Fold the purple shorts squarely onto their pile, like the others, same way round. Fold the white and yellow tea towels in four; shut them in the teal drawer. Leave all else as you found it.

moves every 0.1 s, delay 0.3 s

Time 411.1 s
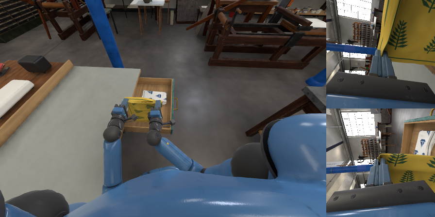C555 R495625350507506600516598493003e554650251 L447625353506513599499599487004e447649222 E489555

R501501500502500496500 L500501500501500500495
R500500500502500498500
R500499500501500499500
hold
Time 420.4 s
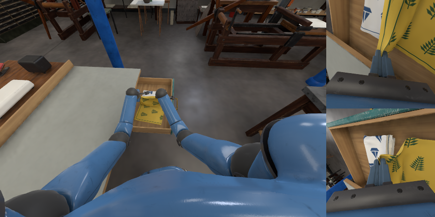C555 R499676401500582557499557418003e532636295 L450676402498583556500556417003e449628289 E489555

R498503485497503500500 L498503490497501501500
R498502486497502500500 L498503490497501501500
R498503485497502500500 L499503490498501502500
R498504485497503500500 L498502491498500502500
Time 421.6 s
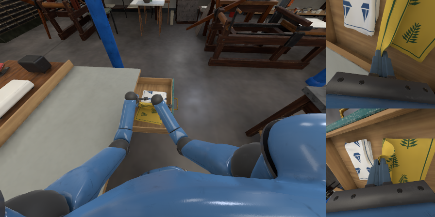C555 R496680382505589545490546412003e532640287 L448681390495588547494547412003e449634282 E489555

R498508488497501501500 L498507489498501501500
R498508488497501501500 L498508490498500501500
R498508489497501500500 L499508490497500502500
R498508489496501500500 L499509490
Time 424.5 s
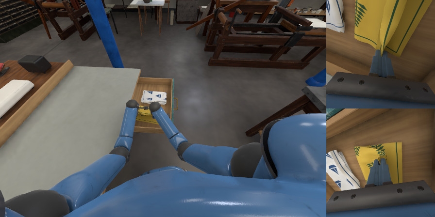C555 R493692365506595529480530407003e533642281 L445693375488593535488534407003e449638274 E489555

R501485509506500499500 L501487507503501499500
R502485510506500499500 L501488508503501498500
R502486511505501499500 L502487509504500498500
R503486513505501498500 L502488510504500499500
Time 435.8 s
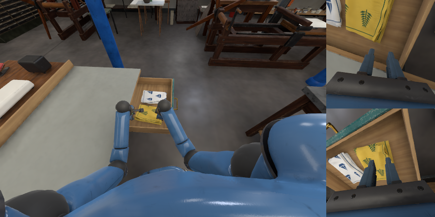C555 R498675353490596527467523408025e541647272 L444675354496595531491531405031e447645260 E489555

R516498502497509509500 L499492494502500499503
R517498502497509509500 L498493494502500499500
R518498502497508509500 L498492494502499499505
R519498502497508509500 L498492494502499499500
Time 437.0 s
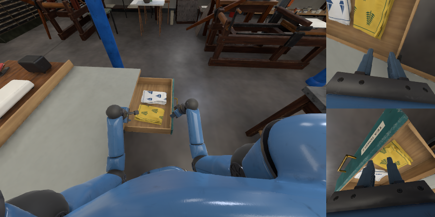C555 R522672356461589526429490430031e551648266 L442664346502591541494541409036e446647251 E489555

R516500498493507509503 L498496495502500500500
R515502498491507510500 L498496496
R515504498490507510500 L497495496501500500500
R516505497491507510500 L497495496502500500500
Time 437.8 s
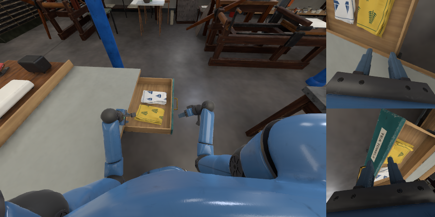C556 R537674354442579520423455455034e555648266 L440660341503588547494547412040e445648246 E489555

R515510494491507510500 L498496496
R515511494490507510500 L498497496501500500500
R515512493490507509500 L498497496502500500500
R516513493491507509500 L498497497
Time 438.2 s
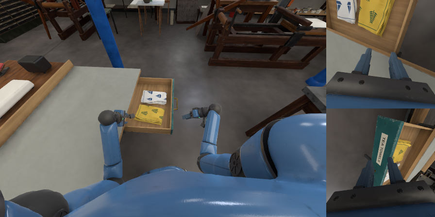C555 R544678352431571515428437470034e558648268 L439658339503587549495549413043e445649243 E489555

R516513493491507510500 L498497497501500500500
R515514493491507510500 L498498497502500500500
R515514493491506510500 L498498497
R513512493492505508500 L498498497501500500500
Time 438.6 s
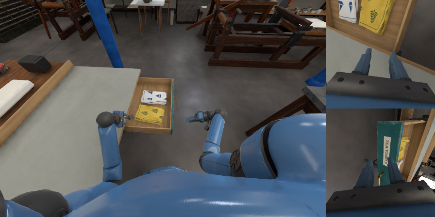C555 R551683349423562513437424488034e561648269 L438657338504586550495550414043e445649242 E489555

R510510495494504506500 L498499498501500500503
R506506497496503504500
R504503498497502502500 L499499499
R502502499
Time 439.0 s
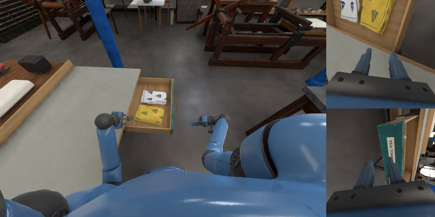C555 R557689346416553513447415502034e564647271 L437656337504585552495552415043e445649240 E489555

hold
hold
hold
hold
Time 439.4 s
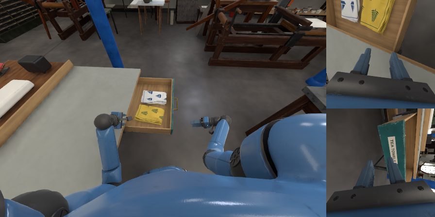C555 R559691345414550514451413508034e566646271 L437656337504585553495553415046e446649239 E489555

L500500500
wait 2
B502500500
B506498502
B512496504
B518494505
B523493506
B528491508
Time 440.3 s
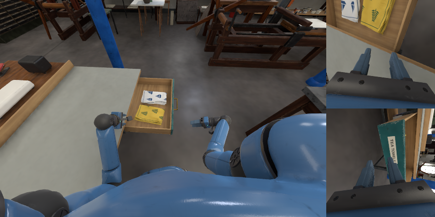C555 R559691345415550514450413507034e566647273 L437656337504585553495553415046e446649240 E489555

B532490509
B535490510
B537489511
B538489511
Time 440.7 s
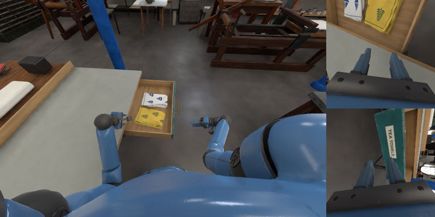C555 R559691345415550514450413507034e566647274 L437656337504585553495553415046e446649241 E489555

B538488510
B537489510
B534489510
B531491509
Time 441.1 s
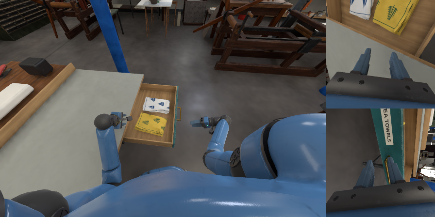C555 R559691345415550514450413507034e566646271 L437656337504585553495553415046e446649239 E489555

B528492508
B523493507
B518494505
B512496503
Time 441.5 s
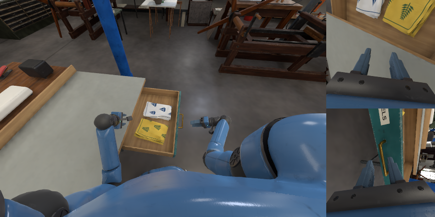C556 R559691345415550513450413508034e566646271 L437656336504585552495553415046e445649239 E489555

B506498502
hold
hold
hold
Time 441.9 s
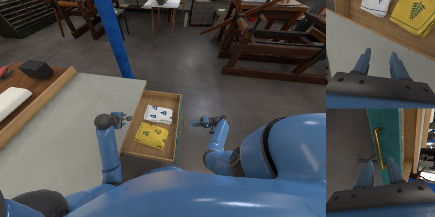C556 R559691345415550513450414508034e566646271 L437656336504585552495552415046e445649238 E489555

hold
hold
R499501501
R497502500
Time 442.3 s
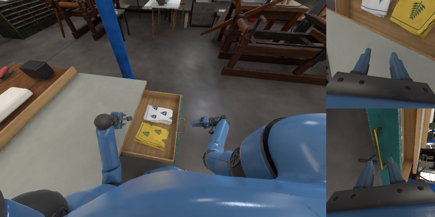C555 R559691345415550514450413507034e566647272 L437656337504585553495553415046e446649240 E489555

R494504500
R492507501
R489509501
R486511502
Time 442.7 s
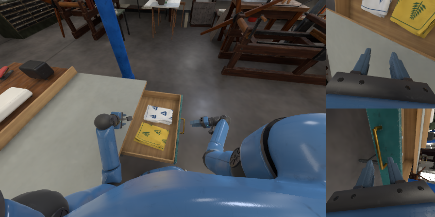C556 R558691345415550513450413507034e565646271 L437656336504585553495553415046e445649239 E489555

R485511502
R486510502500501500500
R486510502
R485510502
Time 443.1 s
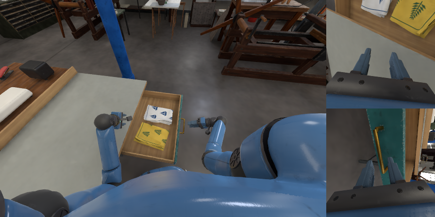C555 R553695346415550513450413508034e564647271 L437656337504585553495553415046e446649239 E489555

R484510503
R485509503
R487507502
R489505501
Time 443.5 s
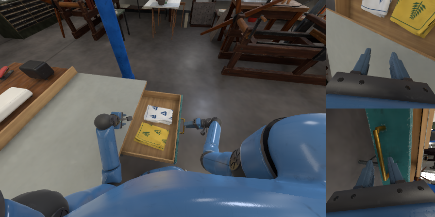C555 R547700347415550514451413508034e562647271 L437656337504585553495553415046e446649239 E489555

R493503500
R496502500
hold
R498501500
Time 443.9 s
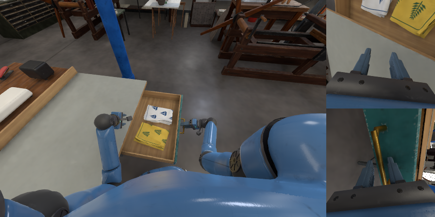C555 R541703348415550514450413508034e561647270 L437656337504585553495553415046e446649239 E489555

hold
hold
R498501500499500500466
hold
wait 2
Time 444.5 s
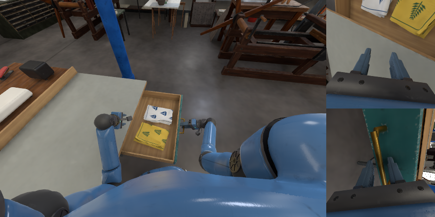C555 R540704348414550514451413508034e560647271 L437656337504585553495553415046e445649239 E489555

hold
hold
hold
hold
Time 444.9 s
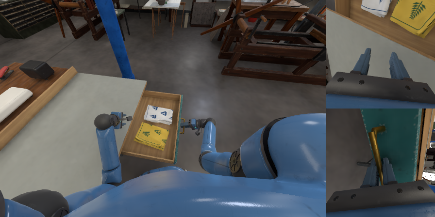C555 R539703348414549514451413508015e561647271 L437656337504585553495553415046e446649239 E489555

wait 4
R499502500
R496502501
R490502502
R483502503
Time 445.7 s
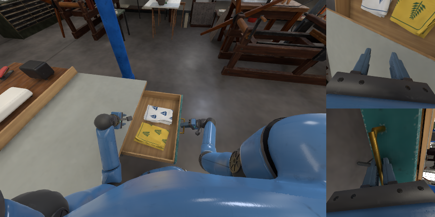C555 R539703348414550514451413508015e561647271 L437656337504585553495553415046e446649239 E489555

R474502504
R468502505
R467502505
R468502505
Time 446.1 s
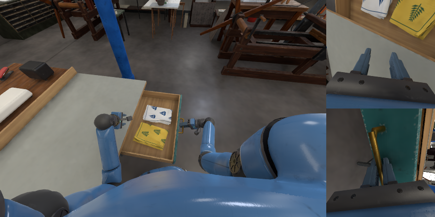C555 R537704349414550514451413508015e559647271 L436656337503585553495553415046e445649240 E489555

R468502504
R468502504
R467502504
R467502504
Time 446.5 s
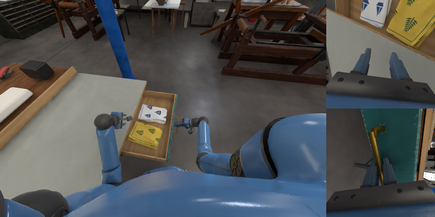C555 R525704351415550514451413509015e557648269 L437656337503585553495553415046e445649240 E489555

R468502504
R468502503
R468502503500499500500
R467502503
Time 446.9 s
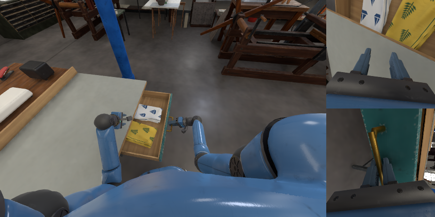C555 R513704353415550514451413509015e554648270 L436656337503585553495553415046e445649239 E489555

R467502503
R467502503
R468502503
R468502502
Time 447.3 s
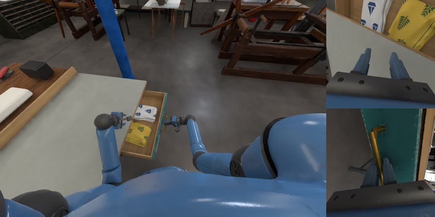C555 R503704355415550514451413508015e552648271 L436656337503585553495553415046e445649239 E489555

R467502502
R467502502
R467502502
R467502502
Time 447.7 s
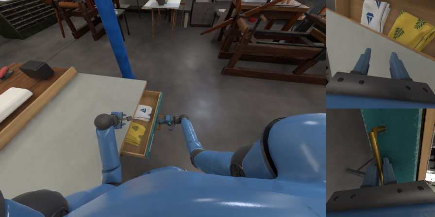C555 R490703357415550515451413508015e549647274 L436656337503585553495553415046e445649239 E489555

R467502502
R467502501
R467502501
R467502501
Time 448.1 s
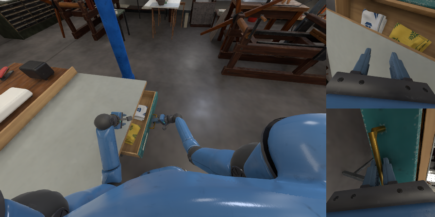C555 R479703359415550515451413508015e546646278 L436656337503585553495553415046e445649239 E489555

R467502501
R468502501
R472502500
R477502499
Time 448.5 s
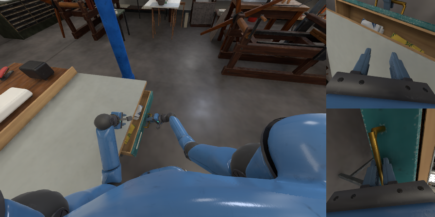C555 R466703361414550515451413508015e541643283 L436656337503585553495553415046e445649239 E489555

R482502498
R486502497
hold
hold
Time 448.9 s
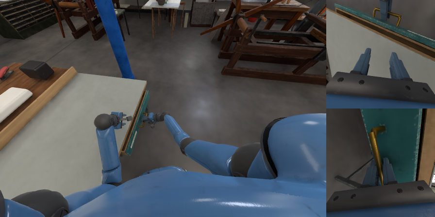C555 R456703362414550515451413508015e536641287 L437656337503585553495553415046e445649239 E489555

hold
R492502496
R491502497
R489502497
R489502497
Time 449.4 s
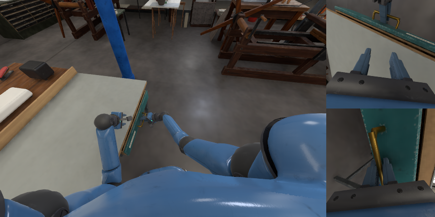C555 R454703363414550515451413508015e535640288 L436656337503585553495553415046e445649239 E489555

R489502497
R489502497
R489502497
R489502497
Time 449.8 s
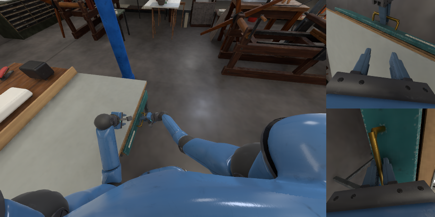C555 R453703363414550515451413508015e534639289 L436656337503585553495553415046e445649239 E489555

R489502497
R489502497
R489502497
R489502497
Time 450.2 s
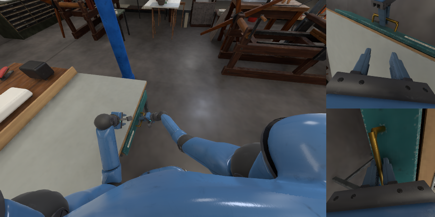C555 R451703363414550515451413508015e533639290 L436656337503585553495553415046e445649239 E489555

R489502497
R489502497
R489502496
R489502496
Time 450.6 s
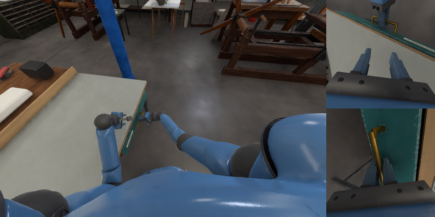C555 R449703364414550515451413508015e532638292 L436656337503585553495553415046e445649239 E489555

R489503497
R489503497
R489502497
R488502497
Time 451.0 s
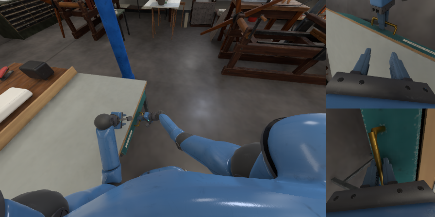C555 R447703364414550515451413508015e530637293 L436656337503585553495553415046e445649239 E489555

R486502497
R485502498
R498501500500500500500
hold
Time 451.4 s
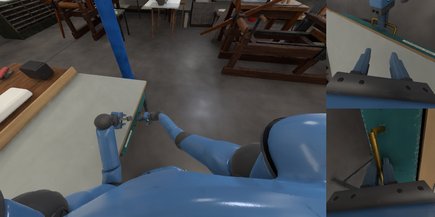C555 R446704364414550514451413508015e529636294 L436656337503585553495553415046e444649239 E489555

hold
hold
hold
hold
